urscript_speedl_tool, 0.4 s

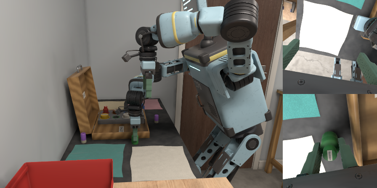R -31 494 917, 0 100 1, -7 -1 100, 32. L 23 211 778, 0 100 0, -7 0 100, 110. Base. Camera 1332, 0 28 96, 100 0 0

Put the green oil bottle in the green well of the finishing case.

speedl(in_tool([0.002, 0.005, -0.101, 0.00, 0.00, 0.00]), a=5) # right
rq_move(189) # right
speedl(in_tool([0.000, 0.000, 0.000, 0.00, 0.00, 0.00]), a=5) # left
rq_move(0) # left
set_base([0.000, 0.000, 0.000])
